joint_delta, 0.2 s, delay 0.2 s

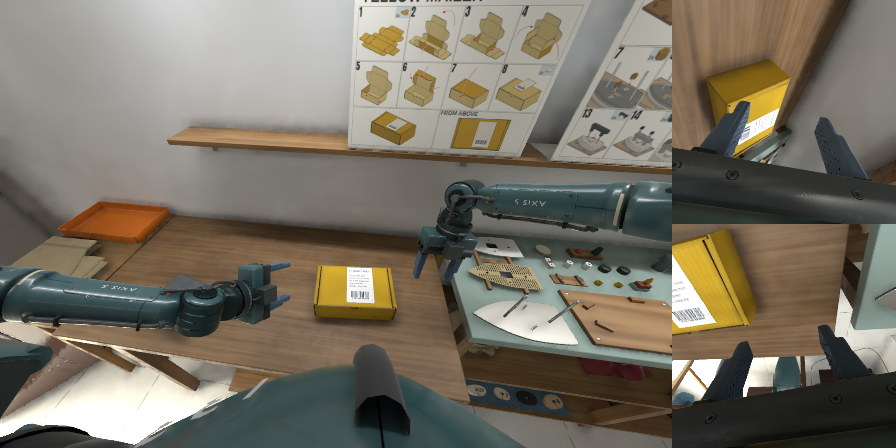R joints 96 33 -118 83 -68 73 -145, 471 -181 173, -24 8 -97, 11 -99 -11, 70. L joints 71 67 -115 134 -8 -45 -161, 404 180 165, 72 -34 -61, 67 9 74, 69. Torso joints 453. Base. Head 8 42. Camera 112 12 637, 74 10 -67, 14 -99 0

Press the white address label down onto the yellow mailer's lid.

R506527502492496519471500 L534565495499531567465500 B500500500
